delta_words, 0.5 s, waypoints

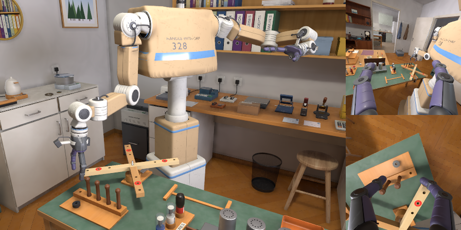R -357 528 852, -11 99 -11, -60 2 80, 76, tips 0 -47 146, 0 46 147. L 482 109 1172, -79 7 -60, -60 -22 77, 126, tips 0 75 146, 0 -74 147. Base. Camera 666, 0 33 95, 100 -1 0

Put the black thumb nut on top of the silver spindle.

R left 2 down 1 near 40 tipaway 7 ccw 10 tipright 5 open 1t500501500i500501500 L left 1 B500500500
